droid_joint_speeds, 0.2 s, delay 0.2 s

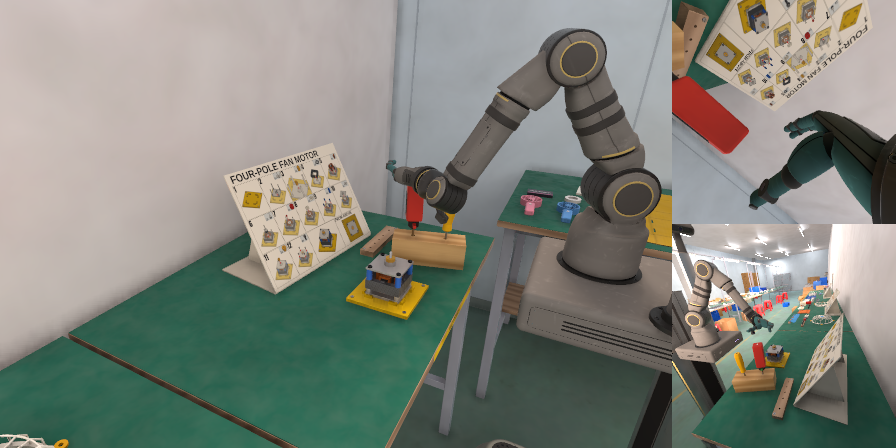R joints -23 23 -4 129 68 -78 -114, 480 -68 269, 14 -99 0, 99 14 2, 81, tips 12 -11 103, 18 90 104, 3 90 106. Torso joints 590. Base. Camera 139 938 577, 44 -80 -40, -87 -49 1

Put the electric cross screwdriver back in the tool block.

[0.00, 0.00, 0.00, 0.00, 0.00, 0.00, 0.00, 0.00, 0.000, 0.000, 0.000, 0.000, 0.000, 0.000, 0.000, 0.000, 0.000, 0.000, 0.000, 0.000, 0.00]
